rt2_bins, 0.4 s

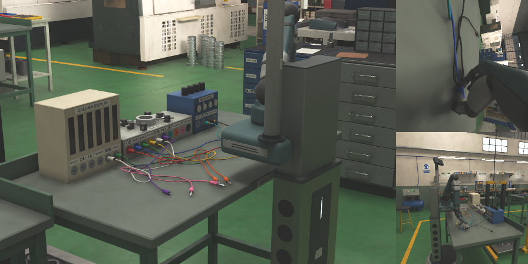R 213 -409 0, -29 -49 -82, 86 -51 0, 7, tips 17 28 107, 19 56 107, 7 44 74. Base. Camera -1111 1775 767, 62 -73 -28, -76 -65 0

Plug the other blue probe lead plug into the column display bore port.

0 129 128 128 128 128 128 255 131 149 116 132 113 115 128 128 125 128 128 128
